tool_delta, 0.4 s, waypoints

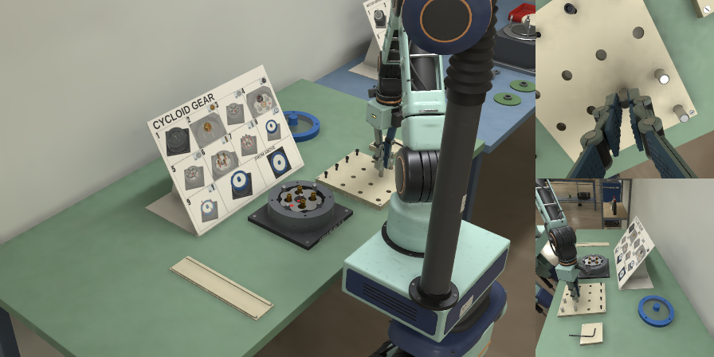R 303 1018 1637, 0 100 0, 81 0 59, 11. Base. Camera 1064, 0 55 84, 100 0 0

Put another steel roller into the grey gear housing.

R496473429500500500489
